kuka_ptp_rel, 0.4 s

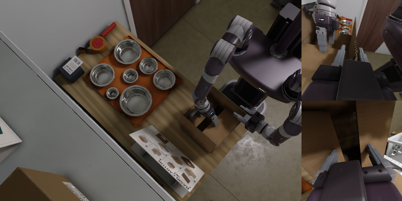R joints -9 22 42 88 -133 -33 -32, 428 -39 1037, -1 41 -91, 1 91 41, 94. L joints 17 22 48 107 -109 -75 4, 316 55 1120, -2 -96 -27, -100 2 1, 40. Torso joints 859. Base. Camera 860 86 2649, -17 -25 -95, -69 72 -7

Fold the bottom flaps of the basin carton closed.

R: GRIP(94.0)
L: PTP_REL {A1 -0.41, A2 -0.21, A3 -0.02, A4 0.20, A5 0.40, A6 0.01, A7 0.03}
